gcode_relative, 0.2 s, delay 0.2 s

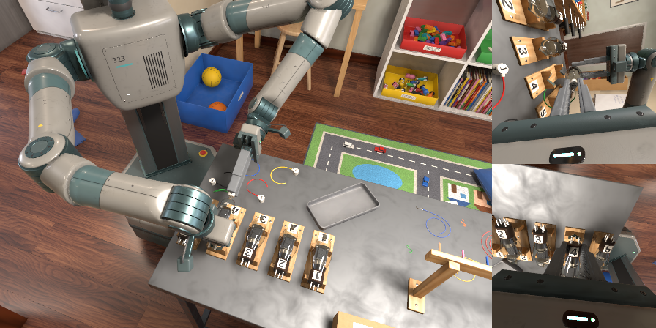R 713 1 86, -19 19 -96, -70 -71 0, 34. L 619 94 113, 69 -68 -25, 18 -18 97, 17. Camera 1064 -78 817, -56 26 -78, 43 90 -1

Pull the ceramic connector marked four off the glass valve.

T1 G91 G1 X0.0 Y0.0 Z0.0 A0.0 B0.0 C0.0 S23.9
T2 G91 G1 X-6.8 Y5.8 Z2.5 A0.0 B0.0 C0.0 S8.6
